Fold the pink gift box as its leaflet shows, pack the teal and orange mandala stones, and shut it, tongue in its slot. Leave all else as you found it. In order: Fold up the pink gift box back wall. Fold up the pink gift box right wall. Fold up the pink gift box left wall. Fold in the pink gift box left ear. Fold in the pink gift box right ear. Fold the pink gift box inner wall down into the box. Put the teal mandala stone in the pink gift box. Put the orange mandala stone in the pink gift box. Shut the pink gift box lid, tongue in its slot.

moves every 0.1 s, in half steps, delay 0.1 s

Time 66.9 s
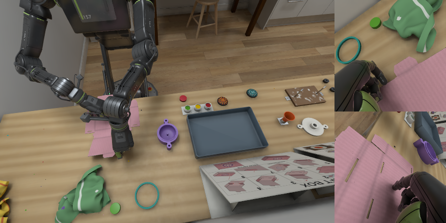C559 R421684357501598482600499498072t516486622i516604624m506544574r490540566l479539560e334646403 L450669315484594530485468594036t515488612i515417612m506456574r490460566l479461559e476621397

L499502487491500503500e509496497
Ri500488503 L505500490i500499501
Li499493501
Li499492501
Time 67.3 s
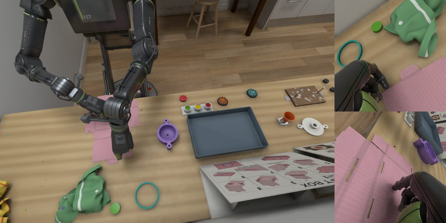C559 R421684357500598482600499498072t516487622i515603624m506544574r490540566l479539560e334646403 L450669313483595527486471595031t515488612i516426611m506456574r490460566l479461559e476620397

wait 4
L501500501
hold
hold
hold
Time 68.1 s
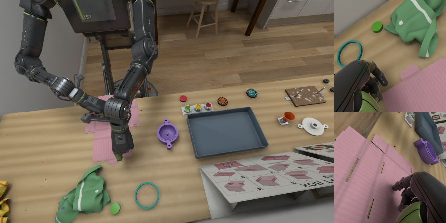C559 R421684357500598482600499498072t516487622i515603624m506544574r490540566l479539560e334646403 L450669313483595527486471595035t515488612i515419612m506456574r490460566l479461559e476620397

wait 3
L499512496487500495500
L495526491476500492500
L493534493475500494500
L495532491479500495500
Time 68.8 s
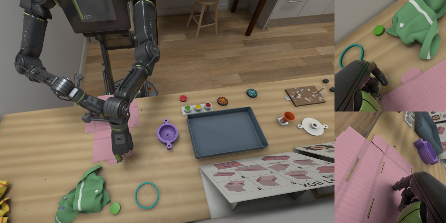C559 R421684357500598482600499498072t516487622i515603624m506544574r490540566l479539560e334646403 L449673311486598516485482597035t515488612i515419612m506456574r490460566l479461559e478624399

L496532493487500495500
L499530496
L500530497
L501528499499500501500
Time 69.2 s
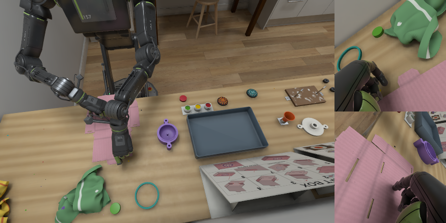C559 R421684357500598482600499498072t516487622i515603624m506544574r490540566l479539560e334646403 L448680309489599509485489598035t515488612i515419612m506456574r490460566l479461559e478630401

L500520500
L501514501
L500512500
L500512500
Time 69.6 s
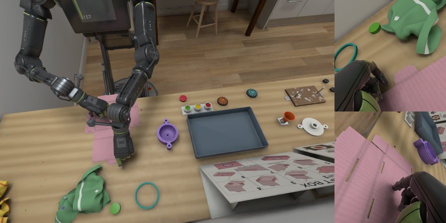C559 R421684357500598482600499498072t516487622i515603624m506544574r490540566l479539560e334646403 L448685309488599508485490598035t515488612i515419612m506456574r490460566l479461559e477631402

L501508501
hold
Ri501488503 Li500498502
hold
Li500497502
R494518503
L500506506i500496502
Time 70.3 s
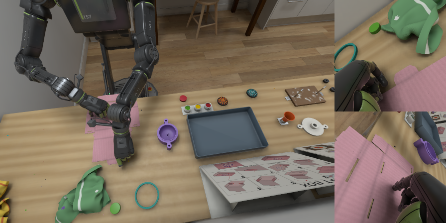C559 R421684357500598482600499498072t516487622i515603625m506544574r490540566l479539560e334646403 L448685309488599507485491598034t515488612i515420612m506456574r490460566l479461559e476631402

L498504510
R496516501 L500504511
L500504511
L498506513
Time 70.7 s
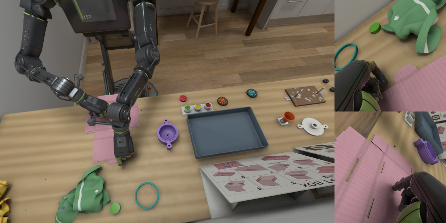C559 R421684357500598482600499498071t516487622i515603625m506544574r490540566l479539560e334646403 L448685310488599507485491598036t515488612i515416613m506456574r490460566l479461559e477632402

Ri501488503 L498506516
L498506516i500501501
L500506514i500502500
L501506516i500503500
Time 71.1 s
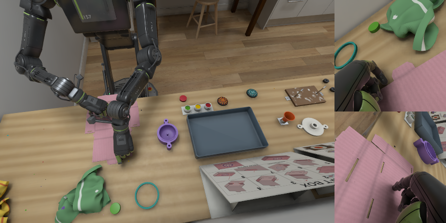C559 R421684357500598482600499498071t516487622i515603625m506544574r490540566l479539560e334646403 L448684312488599507485491598037t515488612i515415613m506456574r490460566l479461559e479634404

Ri501489502 L501504513i500504500
L500498508
L501492507504500499500i500505500
L501484507506502500500i500506500
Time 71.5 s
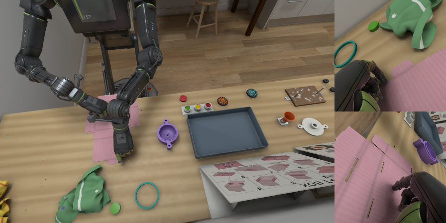C559 R421684357501598482600499498071t516487622i516603624m506544574r490540566l479539560e334646403 L448684313488599508485491598037t515488612i515414614m506456574r490460566l479461559e480635405

L500476506510502502500i500507499
L500470506514500503500i500508499
L498466507518500502500i500509498
L498464510521502502500i501510498
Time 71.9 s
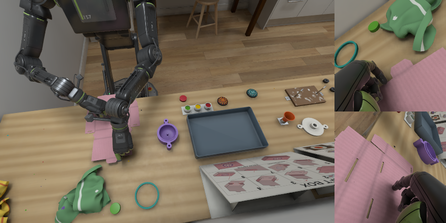C559 R421684357501598482600499498071t516487622i516603624m506544574r490540566l479539560e334646403 L448679314487598515486483598037t515488612i514414614m506456574r490460566l479461559e480632403

L498464513523502503500i501511498
L498466516521502505500i501511498
L497468520520504503500i502512498
R494518503i499489503 L495470524520502503500
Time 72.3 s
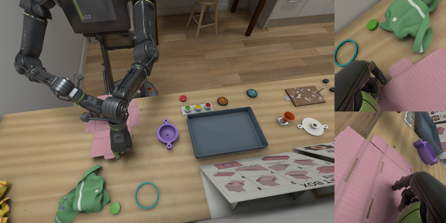C559 R421684357501598482600499499071t516487622i516603624m506544574r490540566l479539560e334646403 L448671315486595528488470595037t515488612i514415613m506456574r490460566l479461559e477624398

L495478521517502503500i502512499
L495490515i502511499
Li501509500
hold
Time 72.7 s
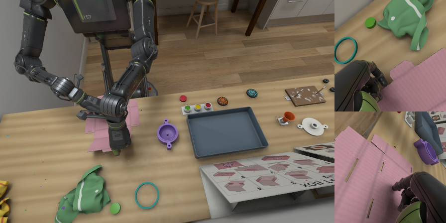C559 R421684357501598482600499499071t516487622i515602625m506544574r490540566l479539560e334646403 L448666318485592535489463592034t515488612i515421611m506456574r490460566l479461559e476619396

Li501506501
Ri500490502 Li501505501
Li501504502
hold
Li501504502
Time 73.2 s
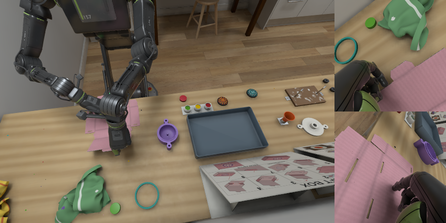C559 R421684357501598482600499499071t516487622i515602625m506544574r490540566l479539560e334646403 L448666318485593535489463592034t515488612i515421612m506456574r490460566l479461559e476619396

hold
Li501505500
Ri499489502
hold
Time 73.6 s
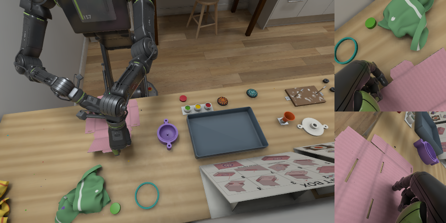C559 R421684357501598482600499499071t516487622i515602625m506544574r490540566l479539560e334646403 L448666318485593535489464592035t515488612i515418613m506456574r490460566l479461559e476619396

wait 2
L497506500499500501500
Ri500489503 L499506490494500503500
Ri501489503 L502512482490500501500
L503516480489498500500i501501500
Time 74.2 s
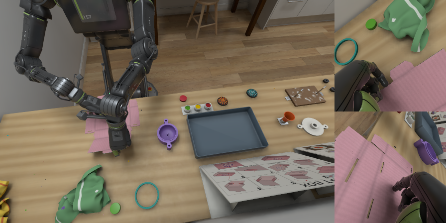C559 R421684357501598482600499499070t516487622i514602625m506544574r490540566l479539560e334646403 L448667316484593532489466593034t515488612i515422613m506456574r490460566l479461559e475619396

L503512486492498500500i500496500
Ri501490502 L502504496i499495500
hold
hold
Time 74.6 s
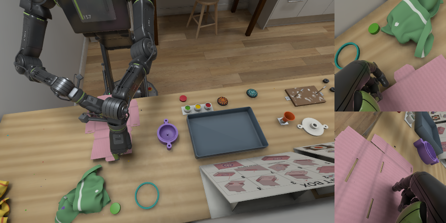C559 R421684357500598482600499498070t516488622i515602625m506544574r490540566l479539560e334646403 L448669313484595527488471595034t515488612i516420613m506456574r490460566l479461559e475620397

Ri501490502
hold
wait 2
Ri501489503 L504510496493500501500t500504506i500495507
L506522492487498504500t500504507
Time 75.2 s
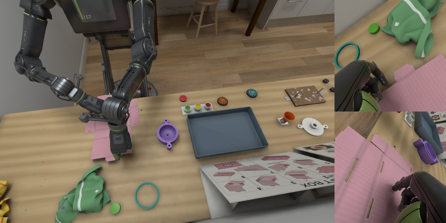C559 R421684357501598482600499498070t516488622i515602625m506544574r490540566l479539560e334646403 L448669313484595526488472595035t515488612i515419613m506456574r490460566l479461559e475620397

L507528493487498507500i500496505
L506526495488498508500
L504528499488498508500t500501501e522526515
L503528503490498507500e521526516
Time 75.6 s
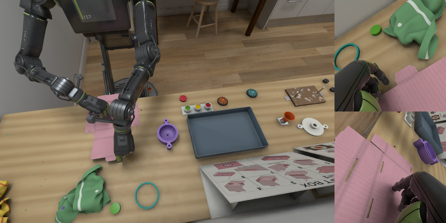C559 R421684357500598482600499498070t516488622i515602625m506544574r490540566l479539560e334646403 L449675311479596517488480597042t515492619i515413620m506456574r490460566l479461559e478626399

Ri502490502 L503528506493498507500e515528516
L500524506494500508500
Ri502491502 L505518509496500507500
L511508514
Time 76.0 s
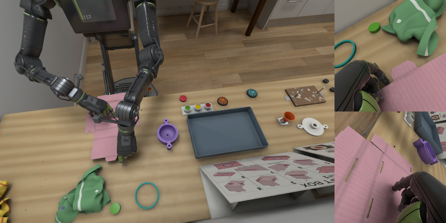C559 R421684357501598482600499498070t516488622i515602625m506544574r490540566l479539560e334646403 L449681312474596512488485598043t515493619i515413620m506456574r490460566l479461559e482632403

L515502516498500504500
Ri501489503 L519500515501500507500
L524498513500500508500
Ri501489502 L524498513500500508500
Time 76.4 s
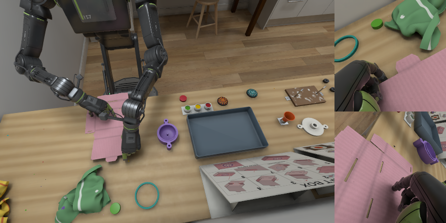C559 R421684357501598482600499498070t516488622i516602625m506544574r490540566l479539560e334646403 L452682314471595511489485598043t515493619i515413620m506456574r490460566l479461559e486636406

Ri501490502 L524498513500500508500
Ri501491502 L521500513501502510500
L515500519499502520500
Ri501490502 L511500526496500528500
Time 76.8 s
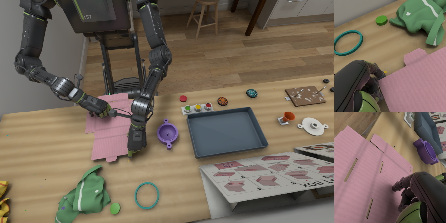C559 R421684357501598482600499498070t516488622i515602625m506544574r490540566l479539560e334646403 L457682317463592511491484598043t515493619i515413620m506456574r490460566l479461559e491638409

L508502534495498532500
L505502540493498534500
L500502547493500534500
L497502552492500529500
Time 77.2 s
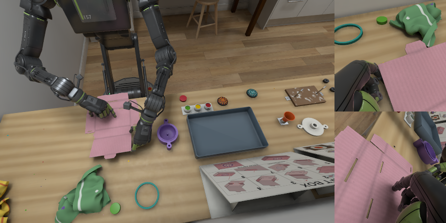C559 R421684357501598482600499498070t516488622i515602625m506544574r490540566l479539560e334646403 L457682325442581507493487599043t515493619i515413620m506456574r490460566l479461559e497646419

L493502554494498520500
L493500554495496513500
L490498551497498508500
L489500549496498504500
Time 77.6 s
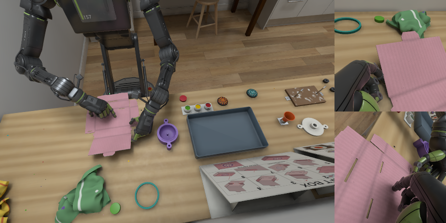C559 R421684357501598482600499498070t516488622i515602625m506544574r490540566l479539560e334646403 L456682336432573503493490599043t515493619i515412620m506456574r490460566l479461559e501654432

L488498542491494503500i501502501
L488494536489490500500
L484490529484486498500
L482490525480482497500i502506500
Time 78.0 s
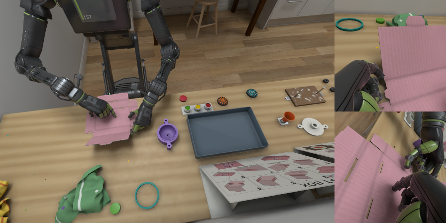C559 R421684357501598482600499498070t516488622i515601625m506544574r490540566l479539560e334646403 L454681344431572493487497599045t515493619i514409620m506456574r490460566l479461559e503660443

L482492522477480497500i502507500
L481494518476478495500i501508500
L481498515476476495500
L481500512476476492500i500507500
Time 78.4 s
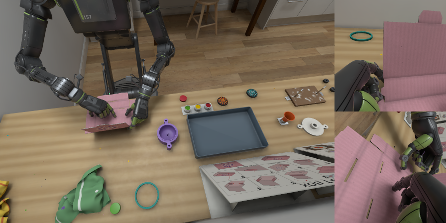C559 R421684357501598482600499498070t516488622i515601625m506544574r490540566l479539560e334646403 L451679347436571471472514595043t515493619i515412620m506456574r490460566l479461559e497666455

L483502511476478492500e436522549
L483502508478480491500e445514544
L489504505486486494500e467508526
L491508503e493502510
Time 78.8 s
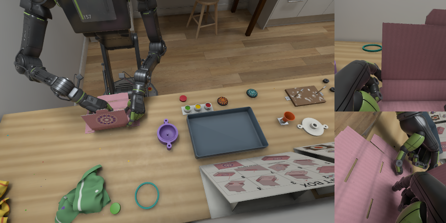C559 R421684357501598482600499498070t516488622i515601625m506544574r490540566l479538560e334646403 L449679348445568452459529587042t515493619i515415620m506456574r490460566l479461559e484670465

L497512500i501502500e508498500
L499512499e510498499
Le507500499
Lt498501501i500501501
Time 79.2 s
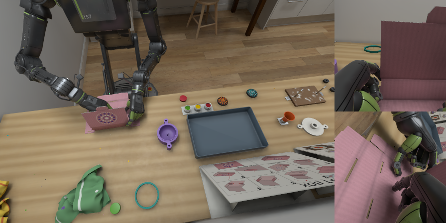C559 R421684357501598482600499498070t516488622i515601625m506544574r490540566l479539560e334646403 L448680349447567448458531585041t517492619i516415620m506456574r490460566l479461559e484670466

Li499501501
Lt497501501i499501501
Lt496502500i499501500
hold
Lt496502500
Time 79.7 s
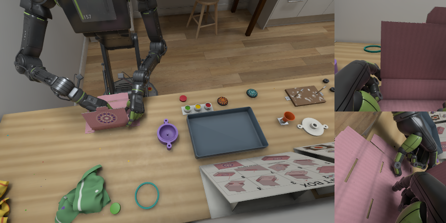C559 R421684357501598482600499498070t516488622i515602625m506544574r490540566l479539560e334646403 L448680349446567449458531585042t517492619i515414621m506456574r490460566l479461559e485670466

Lt496502500
L499510499t495502500
Li500501499
Lt495503500
R496508501
R496494501 Lt494503500
R490480498503500500500
R483466494504500496500t499499501 Lt494503500
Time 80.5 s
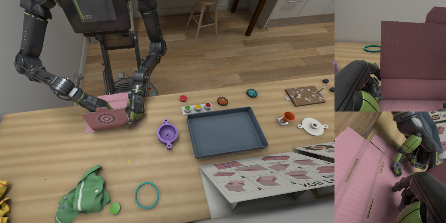C559 R420683357500598482600500498064t518491623i515597626m506544574r490540566l479539560e334646403 L448680348446567449458531585042t516493619i515414620m506456574r490460566l479461559e485670466

R465454486509498489500t497497501i499508499 Li500500501
R444450479515496481500t497497500i499512497 Lt494503500
R430448470519496476500i499511497 Lt493503500
R429450468520496475500 Li500501500
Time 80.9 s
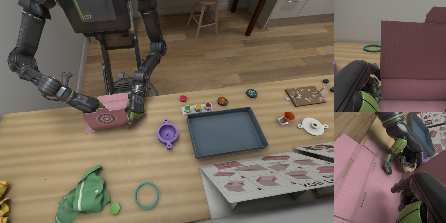C559 R413675355508599489600492499068t516489623i516600626m506544574r490540566l479539560e328642403 L448680348446567449458531585043t516493619i515413620m506456574r490460566l479461559e485670466

R451464477515496481500
R480484491
hold
Lt493502500i500502500
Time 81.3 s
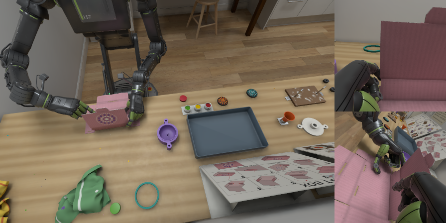C559 R403668350521598500598479500070t515488623i515603625m506544574r490540566l479538560e323639404 L448680348446567449457531585043t515493619i515413620m506456574r490460566l479461559e485670466

hold
hold
Li501502500
R503500500
Lt493501500
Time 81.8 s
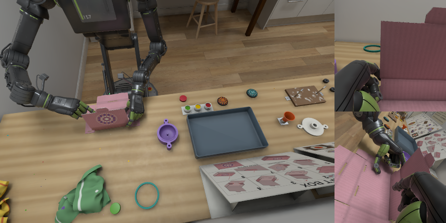C559 R403668350521598500598479500070t515488623i515603625m506544574r490540566l479539560e323639404 L448680348446567449457531585043t515493619i515413620m506456574r490460566l479461559e485670466

hold
hold
R500504500t500510501i500494501
R499508501501498501500t500516500i500488501 Lt493501499
R500512503501496501500t500516497i500489500
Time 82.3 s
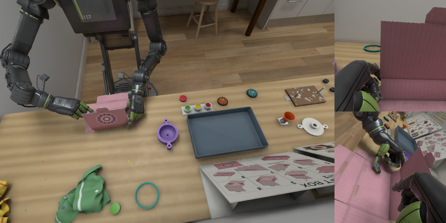C559 R403669350521598500598479500062t515494624i515599626m506544574r490540566l479539560e323639404 L448680348446567449457530585043t515493619i515413620m506456574r490460566l479461559e485670466

R501512501t500512491
R501512501500498500500t500505494i500492489
R501510501500496500500t500503495i500495493 Lt493500500
R500512503t500503494i500496492
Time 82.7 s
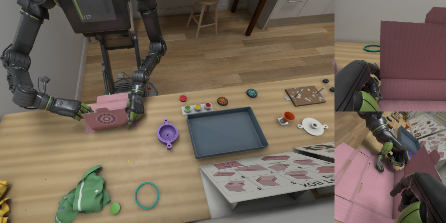C559 R403671350521598501598479502042t516509617i515587624m506544574r490540566l479538560e324640404 L448680348446567449457531585043t515493618i515413620m506456574r490460566l479461559e485670466

R500514500500498500500t500503498i500499500
R500516500500498500500t500509497i501492499m500500498r500500498l500501498
R501516501500496500500t500503499i500499500m501500500r499500500l500501499 L500510500
R501518501t500506497i500494498m500500498r500500499l500501498 Li500501500
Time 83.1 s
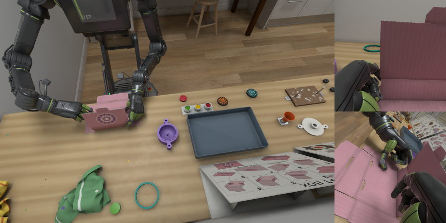C559 R403675351521598501598479505031t516515613i516580617m506544573r490540565l479539559e325641404 L448680348446567449457531585043t515493618i515413620m506456574r490460566l479461559e485670466

R501520501500498500500t500508497i501491497m500500497r500500497l500500497
R501520501499496501500t500510498i501489498 Lt493501500
R503520500t500506499i500495499m500500497r500500497l501500498 Lt493501499
R504518502500498500500t499489502i498510498m500500504r500500502l500500502
